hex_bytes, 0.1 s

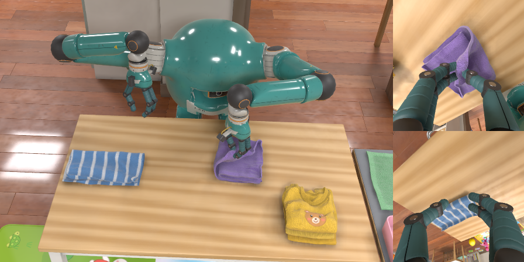R -166 1073 1255, -1 98 -20, 85 -10 -52, 37, tips 0 -28 146, 12 27 147, -12 26 147. L 148 1124 1119, 4 100 6, -65 -2 76, 2, tips 0 12 147, 12 -7 148, -12 -6 148. Base. Camera 1993, 1 68 73, 100 -2 0

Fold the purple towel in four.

800800800800800800B388008008008008008008008008007E47BF80E79C804882FFF800800800800800800800800800800800800
